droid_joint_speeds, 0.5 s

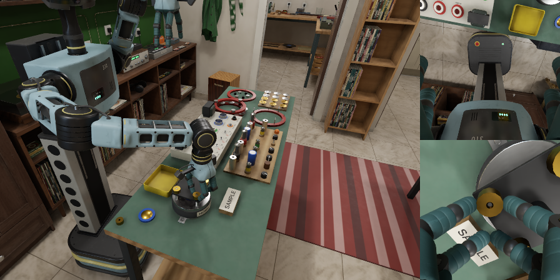R joints 95 38 -105 67 -82 80 68, 583 -265 104, 0 0 -100, -77 64 0, 22, tips 18 -19 130, 19 19 131, -19 7 127, -19 -8 127. L joints 154 -6 -128 47 -18 111 -46, 412 0 510, 0 0 -100, 0 -100 0, 112, tips 19 66 131, 19 -66 131, -19 -66 131, -19 66 131. Torso joints 675. Base. Camera 702 -811 680, -14 82 -56, 98 19 3

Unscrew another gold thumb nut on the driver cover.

[0.05, 0.00, -0.12, -0.12, 0.11, -0.04, 2.05, 0.80, 0.000, 0.003, 0.002, 0.000, -0.006, 0.000, 0.000, 0.013, 0.009, 0.000, -0.013, 0.009, 0.00, 0.00, 0.00, -0.01, 0.00, 0.00, 0.00, 0.00, 0.000, 0.000, 0.000, 0.000, 0.000, 0.000, 0.000, 0.000, 0.000, 0.000, 0.000, 0.000, -0.001, 0.000, 0.000, 0.000]
